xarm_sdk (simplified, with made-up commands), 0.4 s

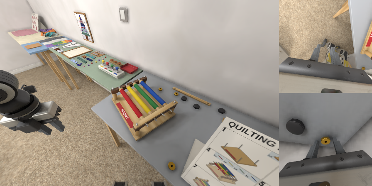R 237 -789 18, -6 -34 -94, 99 -16 0, 46. L 280 310 175, 0 0 -100, 29 -96 0, 32. Base. Head 0 45. Camera 121 0 522, 71 0 -71, 0 -100 0
right.set_servo_cartesian([236.6, -788.7, 18.5, -179.9, 20.3, 80.8])
right.set_gripper_position(355)
left.set_servo_cartesian([279.7, 309.7, 174.7, -179.8, -0.1, 16.8])
left.set_gripper_position(250)
base.move(0.0, 0.0, 0.0)
head.move(-0.1, 45.0)

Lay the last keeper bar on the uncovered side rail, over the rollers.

right.set_servo_cartesian([237.8, -789.7, 18.1, -180.0, 20.4, 80.8])
left.set_servo_cartesian([279.6, 309.8, 174.7, -179.8, -0.1, 16.9])
base.move(-0.1, 0.0, 0.0)
